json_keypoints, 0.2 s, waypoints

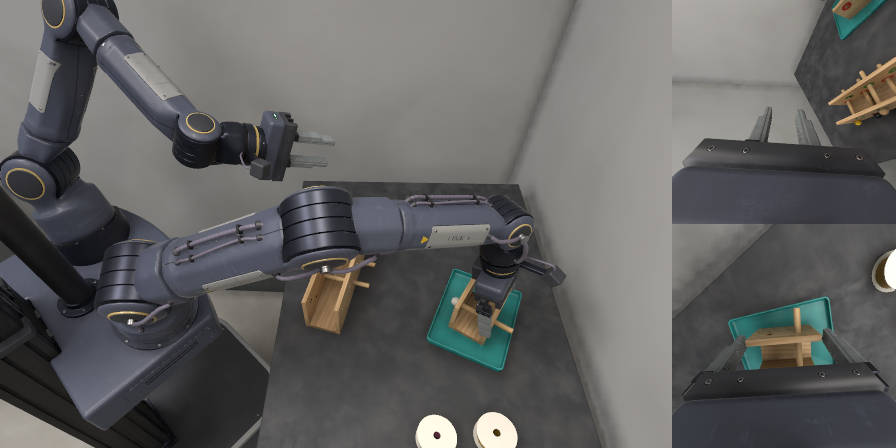R 517 -625 77, 3 -21 -98, -99 -14 0, 110. L 435 -256 313, 83 -40 -40, -39 11 -92, 34. Camera 33 -700 794, 45 48 -75, 69 -72 -4
{"right": {"points": [513.3, -599.9, 194.7, 581.0, -615.6, 77.3, 452.3, -633.8, 77.4]}, "left": {"points": [335.6, -208.5, 360.4, 424.4, -253.4, 288.2, 445.3, -259.0, 337.6]}}

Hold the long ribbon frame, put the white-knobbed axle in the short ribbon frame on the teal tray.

{"right": {"points": [512.1, -594.0, 221.5, 580.0, -609.7, 104.1, 451.3, -627.9, 104.1]}, "left": {"points": [335.3, -208.1, 360.6, 424.1, -253.0, 288.4, 445.0, -258.7, 337.8]}}
